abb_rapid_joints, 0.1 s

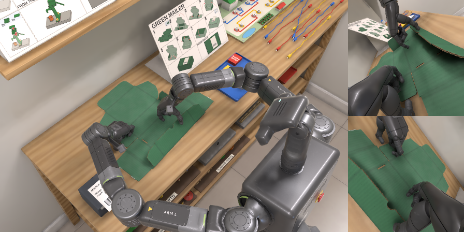R joints 92 20 -78 85 71 -87 44, 543 -32 852, -32 -11 -94, 89 31 -33, 49, tips 18 3 124, 15 91 125, 6 44 74, -10 40 66, -21 39 59. L joints 90 32 -81 56 119 -69 -66, 626 159 818, 1 -9 -100, -15 99 -9, 28, tips 16 -17 107, 16 -76 108, 6 -43 74, -10 -40 66, -21 -39 60. Torso joints 185. Base. Camera -11 593 2018, 39 -45 -81, -74 -67 2
T_ROB_R: MoveAbsJ [92.2,20.1,-77.6,85.0,70.7,-86.6,43.7], vmax, fine, tool0;
T_ROB_R: g_MoveTo 49.5;
T_ROB_R: Set_thumb [17.6,3.0,124.4];
T_ROB_R: Set_index [14.8,91.3,124.8];
T_ROB_R: Set_middle [6.0,43.7,74.0];
T_ROB_R: Set_ring [-9.7,39.9,65.7];
T_ROB_R: Set_little [-21.5,39.1,59.5];
T_ROB_L: MoveAbsJ [89.5,32.2,-80.7,55.7,118.9,-69.0,-66.1], vmax, fine, tool0;
T_ROB_L: g_MoveTo 28.1;
T_ROB_L: Set_thumb [15.6,-16.9,106.5];
T_ROB_L: Set_index [16.1,-76.5,107.7];
T_ROB_L: Set_middle [6.1,-43.5,74.1];
T_ROB_L: Set_ring [-9.8,-40.2,66.0];
T_ROB_L: Set_little [-21.3,-39.4,59.7];
Set_torso [185.0];
Set_base [0.0,0.0,0.0];

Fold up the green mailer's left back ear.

T_ROB_R: MoveAbsJ [91.4,19.5,-78.3,83.3,71.2,-86.8,42.8], vmax, fine, tool0;
T_ROB_R: g_MoveTo 55.8;
T_ROB_R: Set_thumb [17.6,7.0,124.4];
T_ROB_R: Set_index [15.7,112.4,119.8];
T_ROB_R: Set_middle [6.0,43.7,74.1];
T_ROB_R: Set_ring [-9.7,39.9,65.8];
T_ROB_R: Set_little [-21.3,39.1,59.5];
T_ROB_L: MoveAbsJ [89.5,31.3,-80.7,55.4,118.6,-68.7,-65.7], vmax, fine, tool0;
T_ROB_L: Set_thumb [15.7,-16.7,106.4];
T_ROB_L: Set_index [16.0,-76.3,107.9];
T_ROB_L: Set_middle [6.1,-43.5,74.2];
T_ROB_L: Set_little [-21.0,-39.4,59.8];
Set_torso [183.9];
Set_base [0.0,0.1,0.0];
